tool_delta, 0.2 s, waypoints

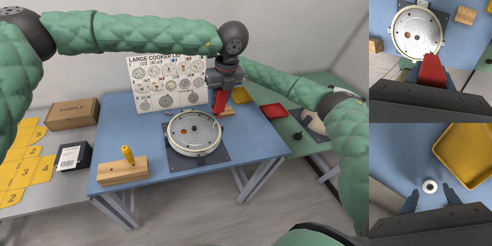R 225 642 814, 0 100 0, 93 0 -37, 60. L 124 395 463, 0 100 1, 98 0 21, 42. Base. Head -10 48. Camera 683, 0 75 67, 100 0 0

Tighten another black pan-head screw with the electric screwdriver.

R501500502500500500500 L532519513500500500490 B500500500
